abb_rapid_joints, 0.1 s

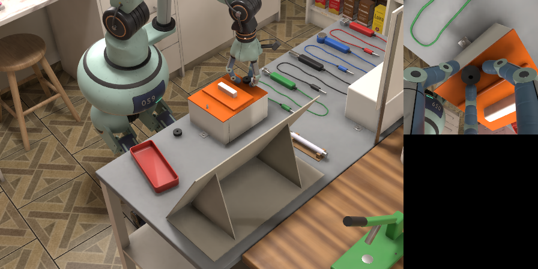R joints -16 8 109 -4 51 91, 403 118 114, 1 0 -100, 31 -95 0, 37, tips 0 -26 146, 23 14 146, -23 13 146. Torso joints 144. Base. Camera 1427 -917 1218, -57 47 -67, 68 73 -7
MoveAbsJ [-16.4,8.3,109.1,-4.2,51.3,90.8], vmax, fine, tool0;
g_MoveTo 37.0;
Set_thumb [0.0,-26.3,146.3];
Set_index [23.2,13.7,146.0];
Set_middle [-22.6,13.4,146.2];
Set_torso [143.9];
Set_base [0.0,0.0,0.0];

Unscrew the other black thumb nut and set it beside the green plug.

MoveAbsJ [-16.5,8.4,109.0,-4.4,51.4,117.9], vmax, fine, tool0;
Set_thumb [0.0,-26.4,146.3];
Set_index [23.2,13.8,146.0];
Set_middle [-22.7,13.5,146.1];
Set_base [-0.2,-0.2,0.0];
